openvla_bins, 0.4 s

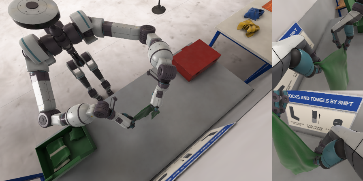R -23 211 926, 47 16 87, 61 66 -45, 0, tips 21 46 154, 30 65 156, 6 64 155. L 118 99 849, 1 48 88, 25 -85 46, 0, tips 19 -48 154, 30 -62 155, 6 -61 154. Base. Camera 1988, -7 -42 -90

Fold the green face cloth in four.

120 145 112 115 118 137 0 128 128 128 128 128 128 128 128 128 132 140 133 124 113 98 0 128 128 128 128 128 128 128 128 128 128 128 128
